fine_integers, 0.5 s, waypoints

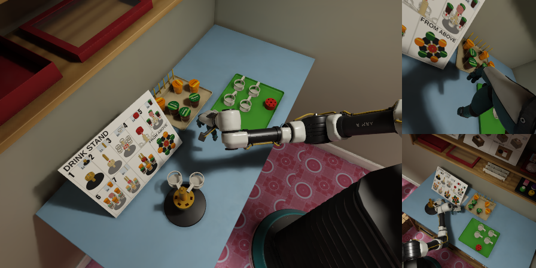R 441 -541 923, -7 -3 -100, 39 -92 0, 75, tips 15 2 125, 24 92 126, 6 92 125, -10 40 66, -21 39 59. Base. Camera 610 -32 1745, -14 -52 -84, -97 26 0
44074,-54111,92332,30608,6146,-1210,7516,1466,162,12455,2425,9167,12578,636,9188,12546,-1005,4014,6588,-2140,3910,5948,0,0,0

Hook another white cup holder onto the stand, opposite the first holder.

31839,-69868,89346,29109,11678,-428,7519,1471,85,12452,2422,9150,12563,634,9205,12547,-1017,3987,6501,-2129,3872,5981,-9,0,-3
